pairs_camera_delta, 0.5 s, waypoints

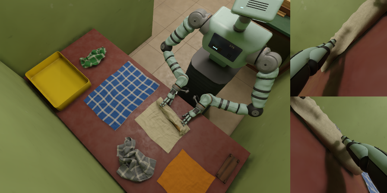R 163 44 1277, -33 66 67, -60 40 -69, 24, tips 46 87 62, 21 119 83, 4 128 86. L 303 166 1231, -33 66 68, 60 -40 69, 24, tips 47 -87 62, 23 -120 81, 4 -127 87. Base. Camera 1178, 1 -40 -91

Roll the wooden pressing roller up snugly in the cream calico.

R: position x=-13 y=+14 z=-4 rotation rx=+0.5 ry=+0.2 rz=-0.2 grip=-2 thumb thumb_x=-1 thumb_y=+1 thumb_z=+0 index index_x=+2 index_y=-4 index_z=+5 middle middle_x=+0 middle_y=+0 middle_z=+0 | L: position x=-14 y=+13 z=-4 rotation rx=+0.1 ry=+0.1 rz=+0.0 grip=+1 thumb thumb_x=-1 thumb_y=+0 thumb_z=+0 index index_x=+0 index_y=+0 index_z=+0 middle middle_x=+0 middle_y=-1 middle_z=-1 | base forward=+0 left=+0 turn_left=+0.0
